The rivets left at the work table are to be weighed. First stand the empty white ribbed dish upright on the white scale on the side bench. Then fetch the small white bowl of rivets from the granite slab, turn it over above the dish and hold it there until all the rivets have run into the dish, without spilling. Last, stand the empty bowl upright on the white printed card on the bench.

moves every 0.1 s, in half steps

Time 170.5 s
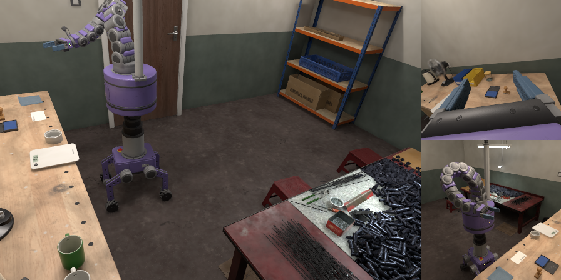C532 R267658714441507419419506559094e336613795

R504498499
R503500489502498500500
R502504475506496499500
R499514449510492499500
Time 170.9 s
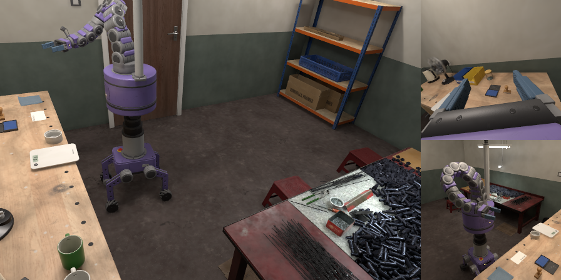C532 R266659711443510418418505557094e334612794

R501524423516486498500
R505532406522484496500
R511534398524484496495
R519536398524482496500
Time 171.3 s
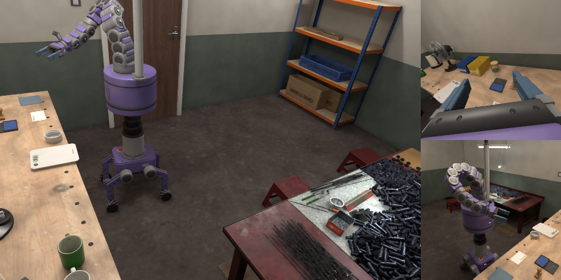C532 R267666690454524414412500547089e324614784

R520536400523482494491
R522538401526482495500e450498426
R527538402524482496494e451494420
R531542403524482496500e448486408
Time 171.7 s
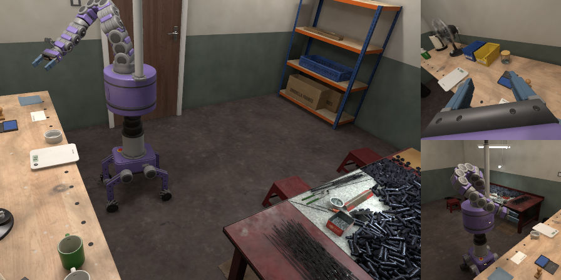C532 R272675669468540414406496534078e314614768

R532546405524484496495e450488401
R532546405524484496500e458496401
R532546409524484496494e461500396
R531548412524482496500e465492389
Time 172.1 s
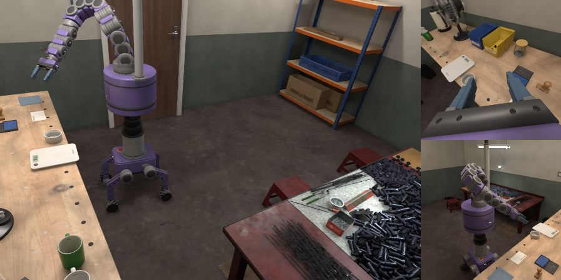C532 R278686649481556419402494520067e303611746

R533550413524482496494e467484370
R532556415524484496500e473476352
R533556417524484496495e483472335
R534558421524484496500
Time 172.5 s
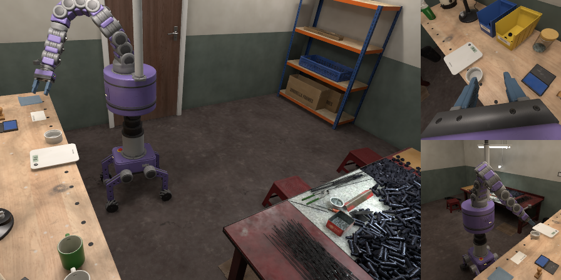C532 R285699630494570429400496505056e297606714

R531560426524484496500
R532566430522484496494
R528570433522484496500
R530576441522482496496
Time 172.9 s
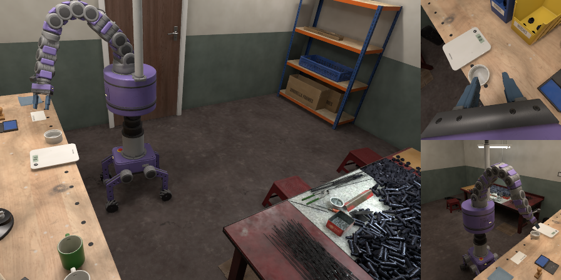C532 R291714615505581442400500492046e301607677

R526582448522482496500
R525582461519484495500
R515574471518486497500
R511558487514490498500
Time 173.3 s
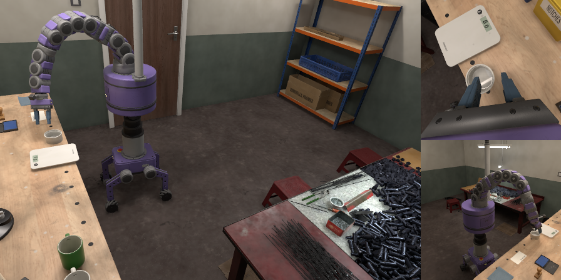C532 R296731606513589456402504480045e307620655

R507538496508494498500
R502518501
R500502502500500500500
hold
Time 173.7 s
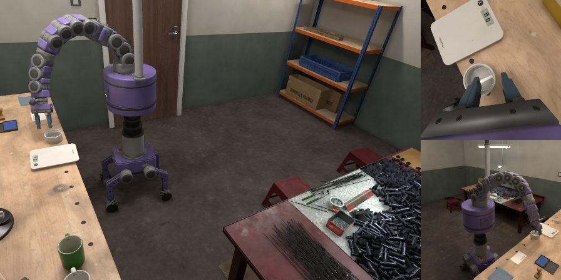C532 R297735605515590458403506478045e307625651

hold
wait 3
R501494506
hold
hold
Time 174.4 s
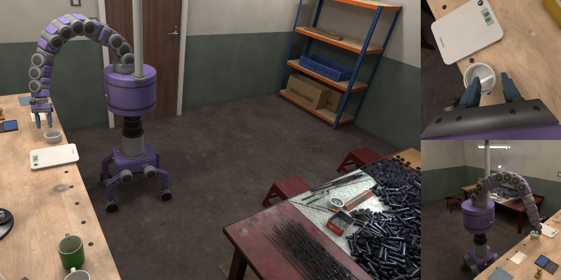C532 R297735606514590458403506478045e307624652

hold
R498504507
R497512511
R500524508
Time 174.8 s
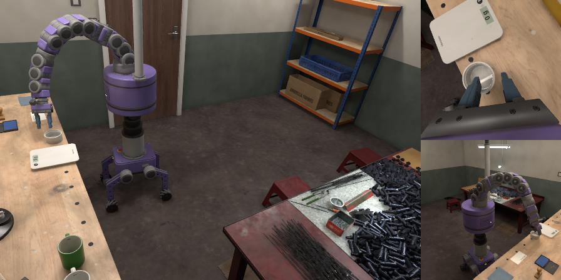C532 R296737607514590458403506478045e306625652

R502534501500500500495
R505540495
R506538490500500500490
R505532488
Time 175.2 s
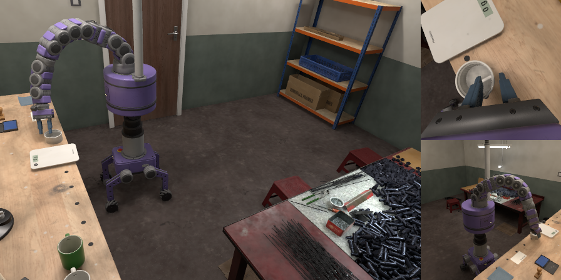C532 R297745605515590459403506478034e304633650

R506528490
R507522494
R505514497
R501504498
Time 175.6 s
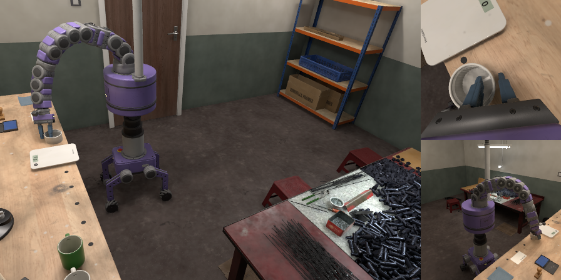C532 R298751603515590459403506478034e304638648

R500498500500500500497
hold
R500494502498500500466
R500496502
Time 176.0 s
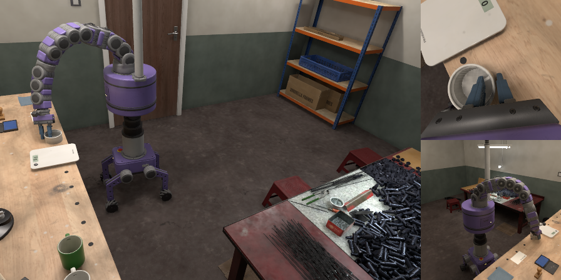C532 R298751603515590458403506478023e304638648

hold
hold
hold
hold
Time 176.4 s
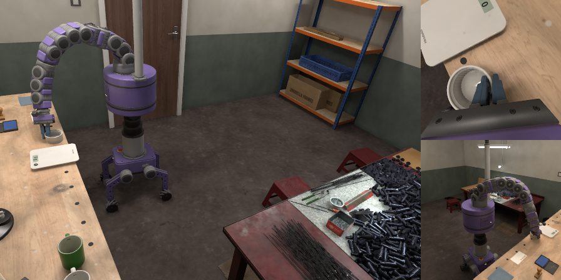C532 R298751603515590458403506478012e303638648

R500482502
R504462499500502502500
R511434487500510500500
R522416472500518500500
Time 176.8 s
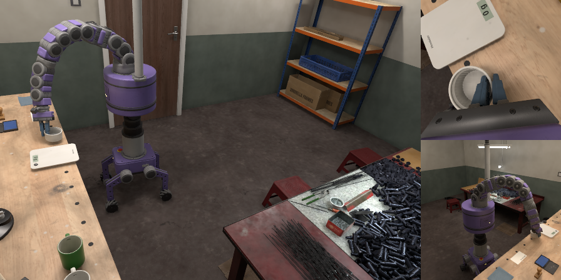C532 R298744601513590458402506481015e307632648

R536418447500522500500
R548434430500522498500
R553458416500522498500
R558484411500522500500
